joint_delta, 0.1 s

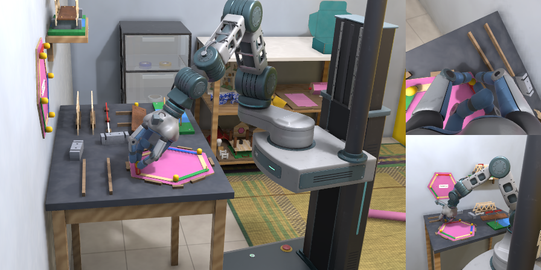R joints 67 -104 21 111 21 18 111, 582 48 825, 56 1 -83, 7 -100 3, 12, tips 0 -18 157, 20 0 157, 0 13 157, 24 0 98. Torso joints 462. Camera 903 1321 1442, -34 -86 -38, -93 35 4

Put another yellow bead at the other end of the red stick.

R500501504501499496501488t500502499i500500500m500498499r500500500
